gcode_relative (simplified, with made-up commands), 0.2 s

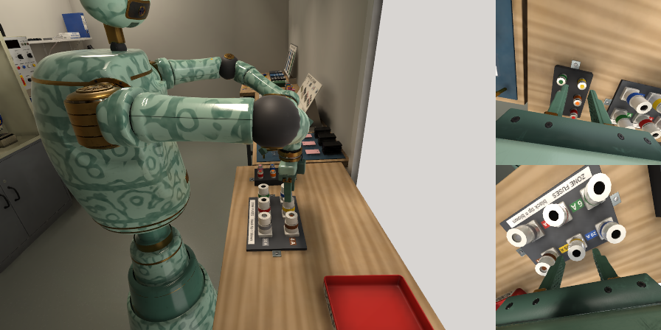R 458 -92 98, 0 1 -100, 45 89 1, 53. L 523 138 108, 0 0 -100, -21 -98 0, 38. Base. Camera 234 -763 563, 13 88 -46, 98 -18 -6

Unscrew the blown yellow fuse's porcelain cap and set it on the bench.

T1 G91 G1 X-0.6 Y-0.7 Z-3.8 A-0.1 B-0.2 C0.0 S52.5
